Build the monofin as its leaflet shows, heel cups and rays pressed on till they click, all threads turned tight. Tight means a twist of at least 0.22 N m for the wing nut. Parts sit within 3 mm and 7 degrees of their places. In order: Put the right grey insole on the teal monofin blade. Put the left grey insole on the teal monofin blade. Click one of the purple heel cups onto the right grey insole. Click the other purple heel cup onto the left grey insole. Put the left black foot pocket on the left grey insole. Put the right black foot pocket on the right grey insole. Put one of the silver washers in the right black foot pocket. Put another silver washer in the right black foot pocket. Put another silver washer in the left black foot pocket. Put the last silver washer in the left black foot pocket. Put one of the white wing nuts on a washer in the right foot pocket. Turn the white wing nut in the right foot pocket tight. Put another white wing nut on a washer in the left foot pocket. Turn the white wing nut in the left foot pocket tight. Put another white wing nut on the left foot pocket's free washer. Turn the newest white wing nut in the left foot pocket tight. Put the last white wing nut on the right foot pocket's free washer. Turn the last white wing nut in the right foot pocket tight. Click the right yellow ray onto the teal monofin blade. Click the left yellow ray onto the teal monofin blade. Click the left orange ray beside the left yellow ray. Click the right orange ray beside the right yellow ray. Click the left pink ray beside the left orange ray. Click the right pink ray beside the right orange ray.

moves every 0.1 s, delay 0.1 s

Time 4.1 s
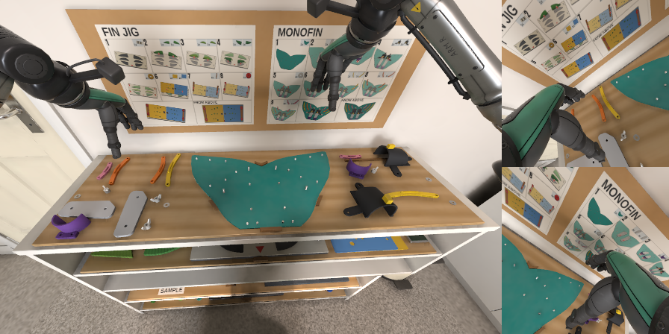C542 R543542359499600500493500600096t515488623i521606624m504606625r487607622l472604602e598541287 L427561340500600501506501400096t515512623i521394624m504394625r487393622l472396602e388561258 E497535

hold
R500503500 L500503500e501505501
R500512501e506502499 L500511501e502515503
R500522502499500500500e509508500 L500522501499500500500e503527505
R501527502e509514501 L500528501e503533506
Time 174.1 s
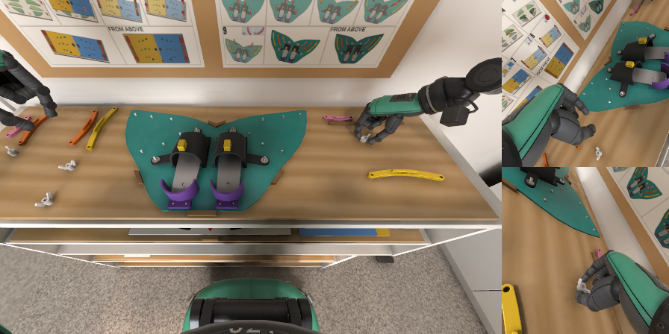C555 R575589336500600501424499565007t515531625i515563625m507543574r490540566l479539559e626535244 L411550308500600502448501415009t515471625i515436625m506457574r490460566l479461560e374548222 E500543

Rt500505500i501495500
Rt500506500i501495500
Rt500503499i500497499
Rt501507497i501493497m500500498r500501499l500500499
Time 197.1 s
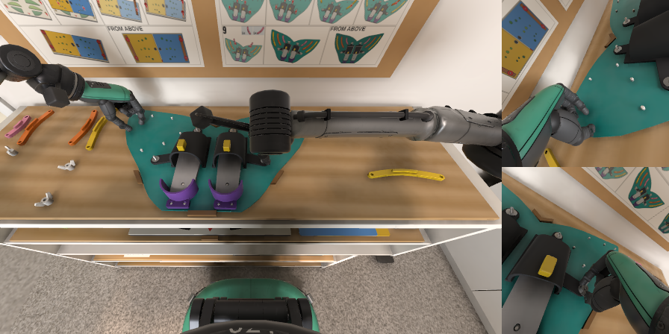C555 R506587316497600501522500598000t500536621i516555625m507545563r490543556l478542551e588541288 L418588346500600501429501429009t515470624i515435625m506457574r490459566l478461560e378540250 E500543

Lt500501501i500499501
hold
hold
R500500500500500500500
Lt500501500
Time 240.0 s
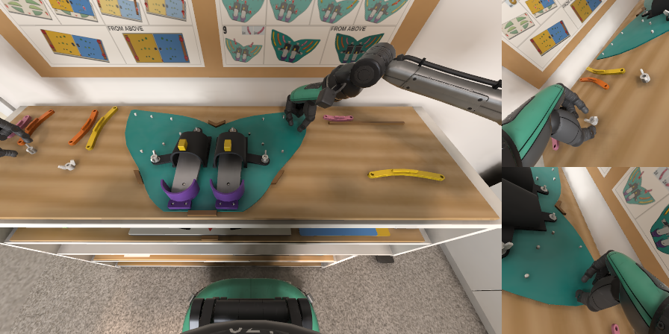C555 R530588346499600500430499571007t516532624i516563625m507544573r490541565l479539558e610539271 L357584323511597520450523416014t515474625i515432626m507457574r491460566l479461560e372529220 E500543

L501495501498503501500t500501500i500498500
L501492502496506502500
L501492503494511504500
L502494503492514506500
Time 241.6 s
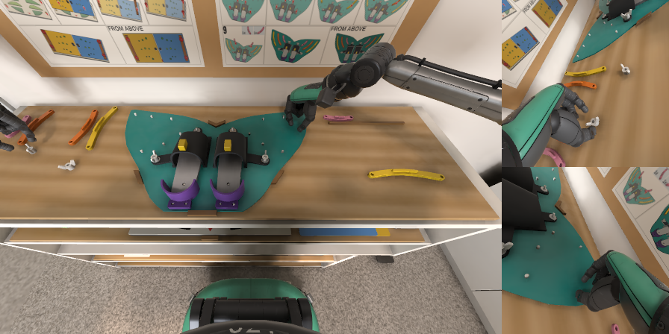C555 R530588346499600500430499571007t516532624i516563625m507544573r490541565l479539558e610539271 L357583324500600501424501435016t515475625i515430626m507457574r491460566l479461560e373533237 E500543

L499506500
L500506500
L501506500
L500506500
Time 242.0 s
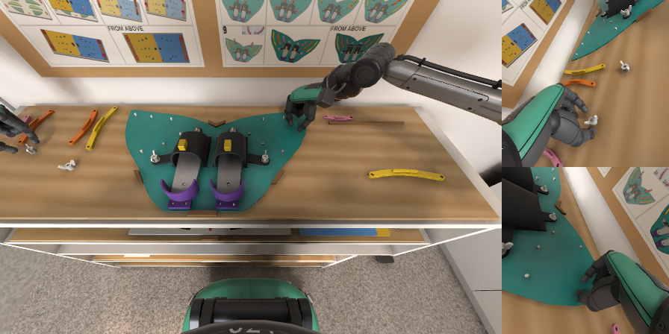C555 R530588346499600500430499571007t516532624i516563625m507544573r490541565l479539558e610539271 L357586324500600501424501435016t515475625i515430626m507457574r491460566l479461560e373533237 E500543

L500506500
L500506500
L500506500
L500506500
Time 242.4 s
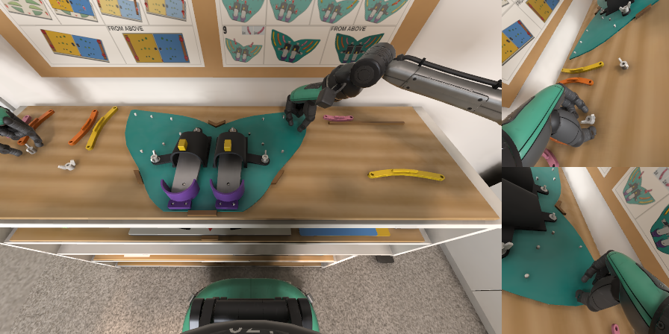C555 R530588346499600500430499571007t516532624i516563625m507544573r490541565l479539558e610539271 L357588324500600501424501435016t515475625i515430626m507457574r491460566l479461560e373533237 E500543

L500506500
R500500500 L500500500
Li500501500
hold
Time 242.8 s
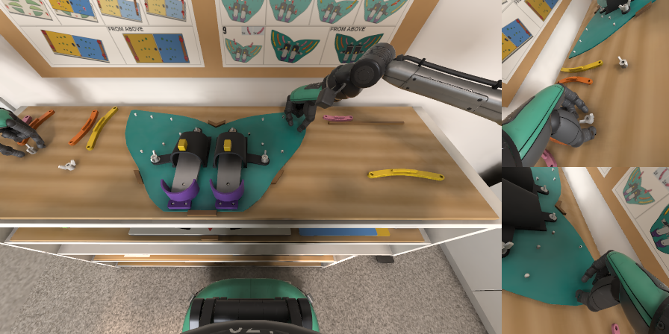C555 R530588346499600500430499571007t516531624i515563625m507544573r490541565l479539558e610539271 L357589325500600501424501435016t515475625i515430626m507457574r491460566l479461560e373534237 E500543

hold
hold
hold
Lt501496500i500503500
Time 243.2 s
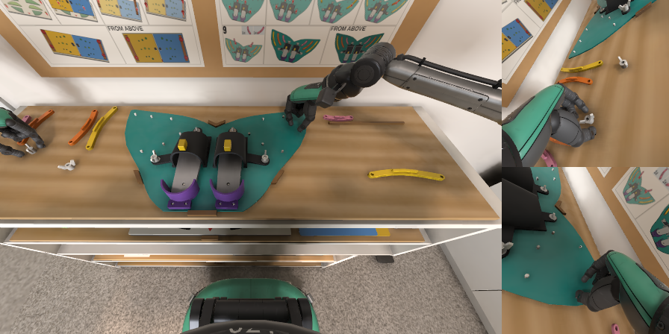C555 R530588346499600500430499571007t516531624i516563625m507544573r490541565l479539558e610539271 L357589324500600501424501435016t515475625i515431626m507457574r491460566l479461560e373534237 E500543

Lt500494500i500505500
Lt500494500i500506500
Lt500495500i500506500
Lt500495500i500507500
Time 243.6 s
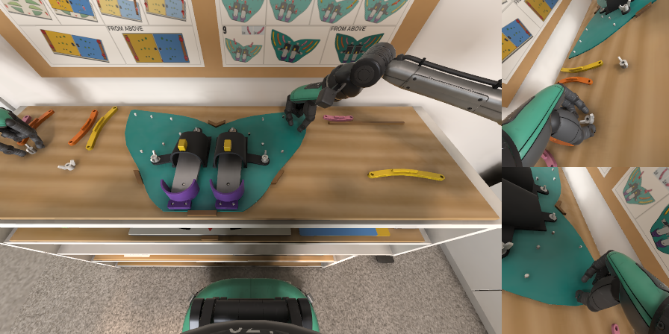C555 R530588346499600500430499571007t516531624i516563625m507544573r490541565l479539558e610539271 L357589325500600501424501435009t515469625i515434626m507457574r491460566l479461560e373533237 E500543

Lt500495500i501508500
Lt500495499i501509499
Lt500495500i501510499
Lt500497499i501508498
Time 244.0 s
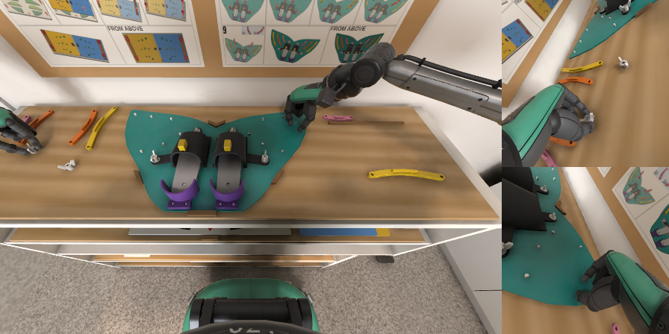C555 R530588346499600500430499571007t516531624i516563625m507544573r490541565l479539558e610539271 L357589325500600501424501435003t515465625i515438627m507457574r491460566l479461560e373534237 E500543

Lt501492497i502511496m500500499r499499498l500500499
Lt502487495i503515494m500500497r500500497l501500497
Lt502486495
Lm500500497r500500497l501499497
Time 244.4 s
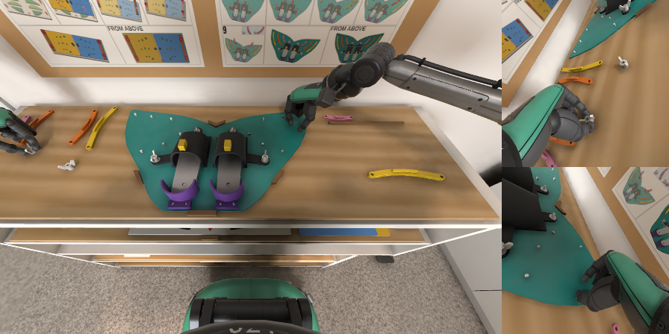C555 R530588346499600500430499571007t516531624i516563625m507544573r490541565l479539558e610539271 L357589324500600501424501435001t515465624i516441626m507456572r490460564l479461558e373534237 E500543

Lt502488496i502514496m500500497r500500497l501500497
Lm500500497r500500497
Lm500500497r500500497l500500498
hold
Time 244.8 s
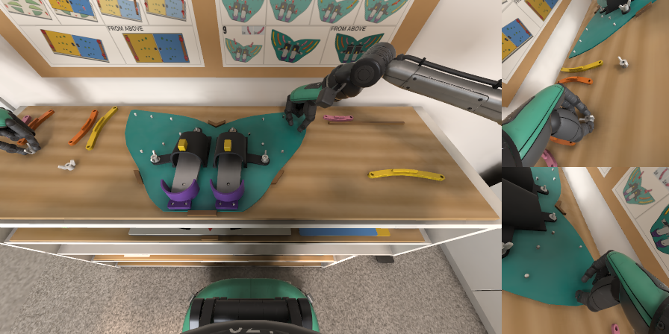C555 R530588346499600500430499571007t516531624i515563625m507544573r490541565l479539558e610539271 L357589325500600501424501435001t515465624i516441626m507456569r491460560l480461555e373534237 E500543

L500500499m500500497r500499497l500499498
L500495499
L501489500
L507479502500501500500t503487496m500500497r499499499l500499499
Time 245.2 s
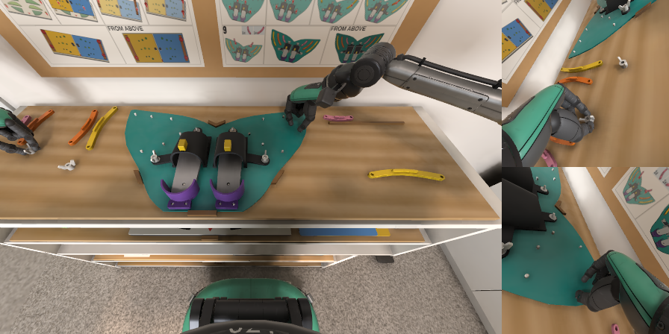C555 R530588346499600500430499571007t516531624i515563625m507544573r490541565l479539558e610539271 L357588324500600501424500435001t514465624i516441626m507456566r491460558l479460553e373533237 E500543

L516473503
L530475505500503500500
L544483507500504500500m500499499r500499499l500499499
Rt500498500i500501500m500500501r500499501l500500501 L552491508500504500500
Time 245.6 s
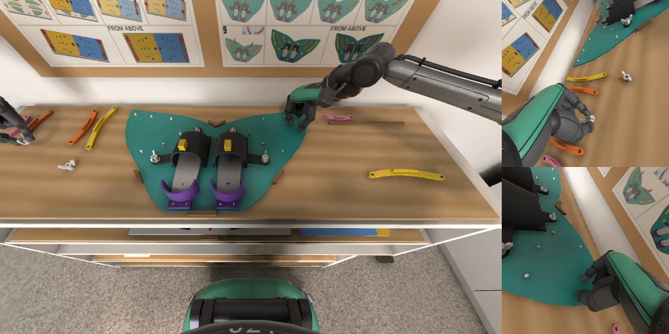C555 R530588346499600500430499571007t516531624i515563625m507544573r490541565l479539558e610539271 L366579326500600501422500437001t515465624i516441626m507456563r490459557l479459552e373532235 E500543

Rt499498500 L554496508500504500500
Rr500500501 L554499509500505500500t503487496r500498499
Rt499498500r500500501 L555500509500505499500
L554500509500505499500
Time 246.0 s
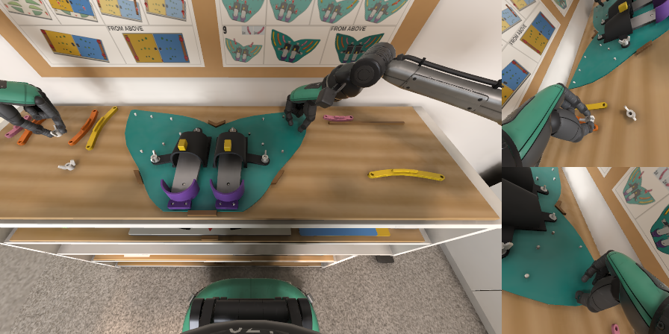C555 R530588346499600500430499571009t515530624i516564625m507544574r490540566l478539559e610539271 L388577329499600501418499443002t515465624i516441626m507455563r490457556l478458551e373532236 E500543

L554500509500505499500
L554500509500504500500
Ri499501500 L554500508500504500500e505502519
L554499509500505500500e506500520
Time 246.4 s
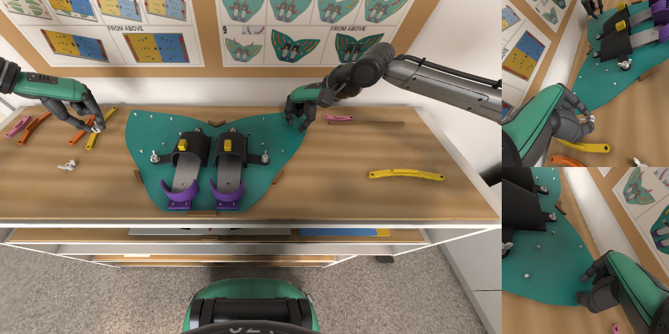C555 R530588346499600500430499571010t515529624i516564625m507544574r490540566l478539559e610539271 L410577333499600500415499448002t515465624i516441626m507455563r490457556l478458551e374533242 E500543

L554499509500505499500
L555500509500505499500t504487496i501513496
L554500508500504500500
L554499508501504500500
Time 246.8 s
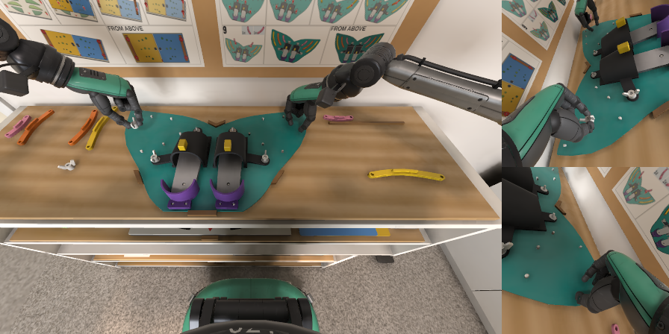C555 R530588346499600500430499571010t515529624i515564625m507544574r490540566l478539559e610539271 L432577337500600500411500454002t516465624i516441626m507455563r490457556l478458551e378535253 E500543

Rt500501500 L553500509501504500500
L551502508500505500500
L547504507500504500500e518502527
L536508506501503500500e514502519
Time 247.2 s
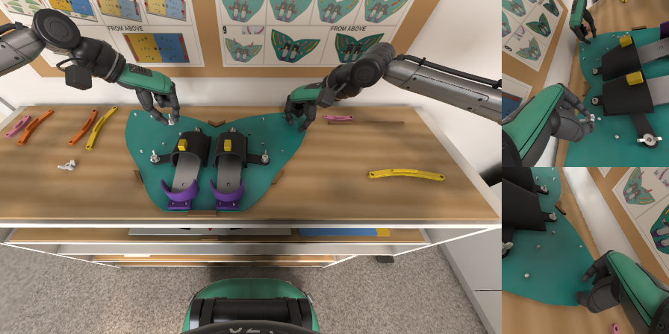C555 R530588346499600500430499571010t515529624i515564625m507544574r490540566l478539559e610539271 L453578340499600500409499460002t517465624i515441627m507455563r490457556l478458551e386536265 E500543

L524510504e510503513
L512508502500501499500e505503506
hold
L500500500
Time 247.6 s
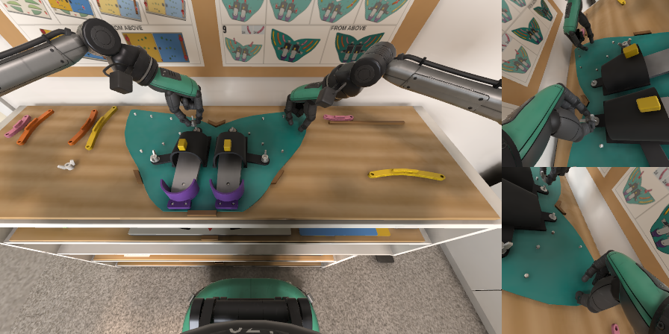C555 R530588346499600500430499571009t515529624i515564625m507544574r490540566l478539559e610539271 L462581342499600500408500462002t517465624i515441627m507455563r490457556l478458551e388537268 E500543

hold
Lt501487496
hold
hold
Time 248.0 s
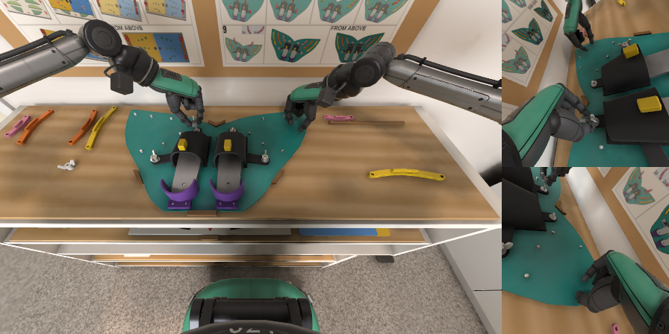C555 R530588346499600500430499571009t515530624i515564625m507544574r490540566l478539559e610539271 L462581342500600500408500462002t517465624i515441627m507455563r490457556l478458551e388537268 E500543

Rt501499500
hold
hold
hold
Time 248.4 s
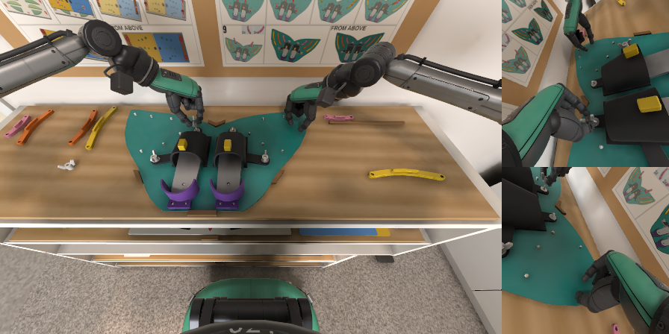C555 R530588346499600500430499571010t515529624i515564625m507544574r490540566l478539559e610539271 L462581342500600500408500462002t516465624i515441627m507455563r490457556l478458551e388537268 E500543

Rt500500501
hold
hold
hold
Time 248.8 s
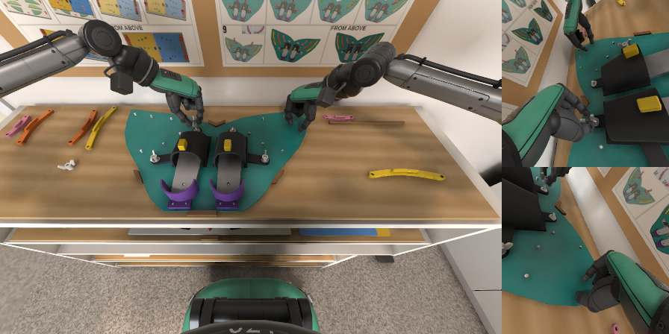C555 R530588346499600500430499571010t515529625i515564625m507544574r490540566l478539559e610539271 L462581342500600500408500462002t516465624i515441627m507455563r490457556l478458551e388537268 E500543

hold
hold
Rt499499499
hold
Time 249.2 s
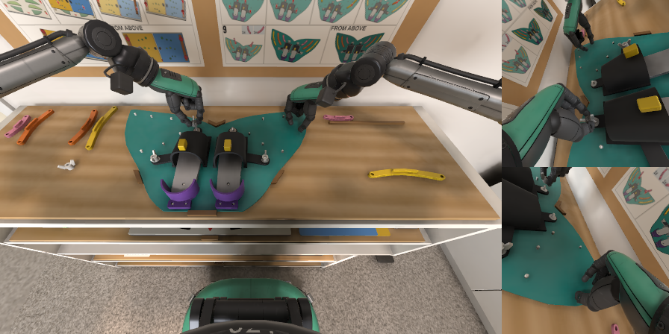C555 R530588346499600500430499571009t515530625i515564625m507544574r490540566l478539559e610539271 L462581342500600500408500462002t516465624i515441627m507455563r490457556l478458551e388537268 E500543

hold
hold
hold
Rt500501500 L501500500
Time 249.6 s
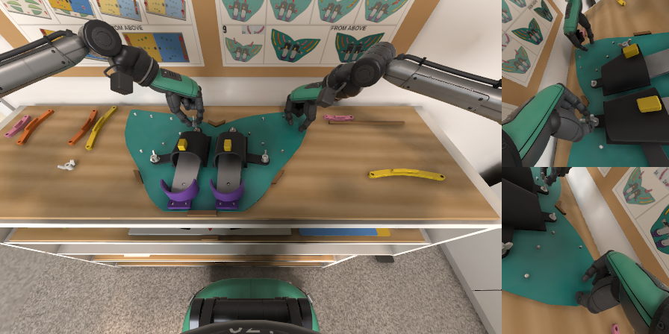C555 R530588346499600500430499571010t515529624i515564625m507544574r490540566l478539559e610539271 L462581342500600500408500462002t516465624i515441627m507455563r490457556l478458551e388537268 E500543

L501502500501499500500t500487496
L501503501
L500504500
L500505500
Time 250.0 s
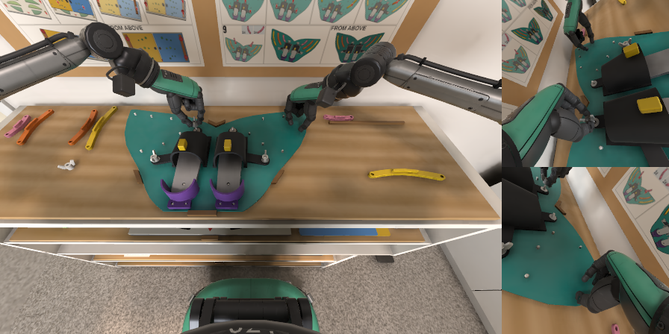C555 R530588346499600500430499571009t515530624i515564625m507544574r490540566l478539559e610539271 L462582342500600501408500461001t515465624i515441627m507455563r490457556l478458551e388537268 E500543

L500506500
L500506500501500500500
Ri500500501 L500505500
L500505500t503487496
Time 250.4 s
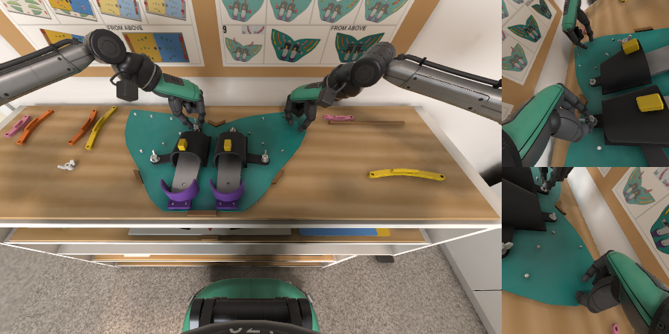C555 R530588346499600500430499571009t515530624i515564625m507544574r490540566l478539559e610539271 L462584342500600502408500461001t514465624i515441627m507455563r490457556l478458551e388538268 E500543

L500505500
Ri500501500 L500504500
R500500500 L500500500
hold
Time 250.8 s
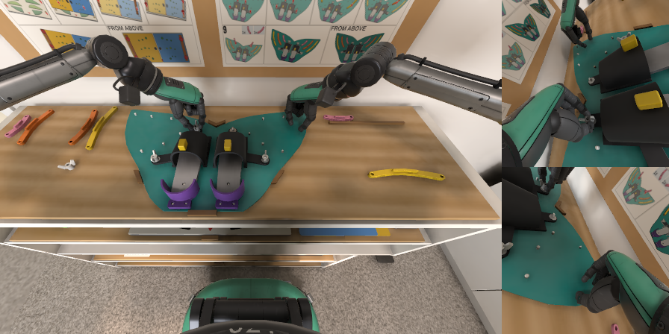C555 R530588346499600501430499571009t515530624i515564626m507544574r490540566l478539559e610539271 L462585342500600502408501461002t515465624i516441626m507455563r490457556l478458551e388539268 E500543

hold
hold
hold
hold
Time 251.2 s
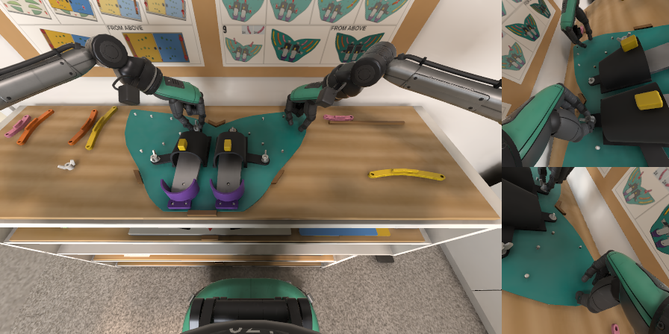C555 R530588346499600500430499571009t515530624i515564626m507544574r490540566l478539559e610539271 L462585342500600502408501461002t515465625i516441626m507455563r490457556l478458551e388539268 E500543

hold
L500500500500501500500t502492498i501507498
R500501500i499501499 L500500500500502500500t500499500i500501500
R500502500 L501500500500503500500t500501500i500499500
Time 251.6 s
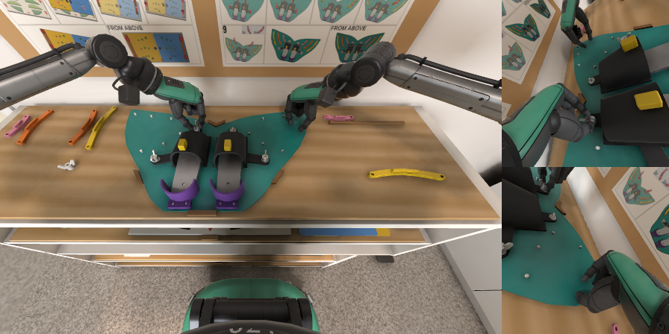C555 R530588346499600500430499571009t515530624i515564626m507544574r490540566l478539559e610539271 L462585342500600502408501462002t515465625i516441627m507455563r490457556l478458551e388539268 E500543

R500502500 L500498500t500501500i500499500
L500493500499500500500t500502500i500498500
L500487500500498500500t500502500i499497500
Ri500500501 L501486500500504500500t500507500i499492499m500501503r500502502l500501502
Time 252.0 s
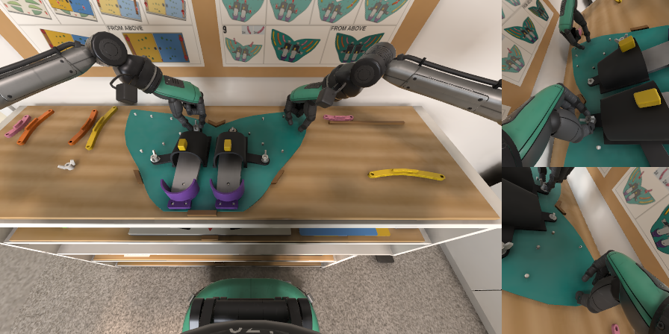C555 R530588346499600500430499571010t515530624i515565625m507544574r490540566l478539559e610539271 L462584342500600501407500463005t515468625i515439627m507455563r490457556l478458551e388538268 E500543

Rt500500501 L499490500499513500500t500511500i499489499m500500504r500501504l500501503
L492495502499518500500t500508500i500492499m500503506r500502507l501502506
L483499502500519500500m499501507l500501504
L475500502500519500500r500501503l500500503
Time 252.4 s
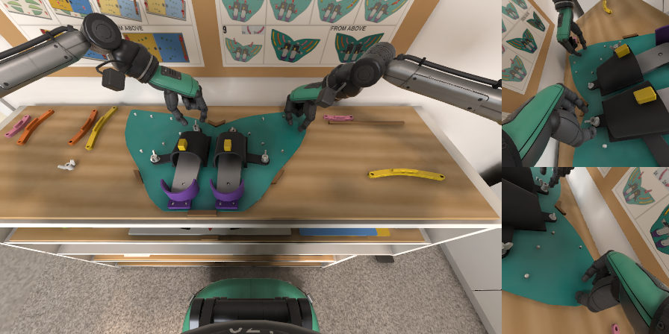C555 R530588346499600501430499571009t515530625i515564626m507544574r490540566l478539559e610539271 L460580342500600501402500480019t515477625i515429626m507457568r490459561l479460555e390539270 E500543

Rt500499500 L473503503500518501500m500499505r500500502l500500502
Ri500499500 L482508504500512501500m500500502r500500502
L495513504m500500502
L505510506m500499501r500500502l500500501
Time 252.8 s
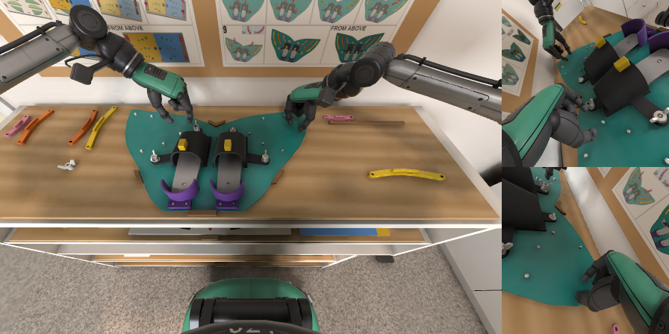C555 R530588346499600500430499571010t515529625i515564626m507544574r490540566l478539559e610539271 L452582343500600502400500501020t515478625i515429626m506457573r490459564l478460558e392540272 E500543

Rt501499499i500500499 L510504508m500499501e508498509
L513500507
L515499504r500501501l501501501
L515500498
